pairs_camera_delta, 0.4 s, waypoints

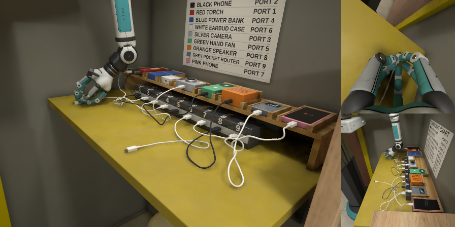R -349 -59 932, -73 68 8, -26 -38 89, 17, tips 0 -15 147, 17 -6 146, 10 14 147, -10 14 147, -12 -5 145. Base. Camera 300, 5 -94 -34

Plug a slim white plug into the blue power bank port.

position x=-2 y=+4 z=+1 rotation rx=+0.0 ry=-0.1 rz=+0.3 grip=-8 thumb thumb_x=+0 thumb_y=+4 thumb_z=-1 index index_x=-5 index_y=+2 index_z=-2 middle middle_x=-4 middle_y=-5 middle_z=-2 ring ring_x=+3 ring_y=-4 ring_z=-2 little little_x=+1 little_y=+2 little_z=+0 | base forward=+0 left=+0 turn_left=+0.0
